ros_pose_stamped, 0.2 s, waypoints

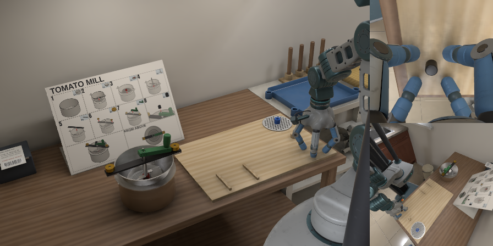R 322 -287 32, 0 0 -100, 49 -87 0, 49, tips 0 -34 158, 34 0 157, 0 34 157, -34 0 158. Camera -303 773 861, 66 -54 -52, -66 -75 -6
pose: {position: {x: 0.3224, y: -0.2871, z: 0.0317}, orientation: {x: -0.967, y: -0.256, z: 0.001, w: 0.000}}
gripper: {position: 0.0493}
thumb: {thumb_x: 0.0000, thumb_y: -0.0342, thumb_z: 0.1576}
index: {index_x: 0.0339, index_y: 0.0000, index_z: 0.1572}
middle: {middle_x: 0.0000, middle_y: 0.0341, middle_z: 0.1572}
ring: {ring_x: -0.0340, ring_y: 0.0000, ring_z: 0.1576}

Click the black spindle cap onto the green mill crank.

pose: {position: {x: 0.3224, y: -0.2869, z: 0.0322}, orientation: {x: -0.967, y: -0.256, z: 0.001, w: 0.000}}
gripper: {position: 0.0403}
thumb: {thumb_x: 0.0000, thumb_y: -0.0289, thumb_z: 0.1576}
index: {index_x: 0.0304, index_y: 0.0000, index_z: 0.1572}
middle: {middle_x: 0.0000, middle_y: 0.0307, middle_z: 0.1573}
ring: {ring_x: -0.0295, ring_y: 0.0000, ring_z: 0.1576}
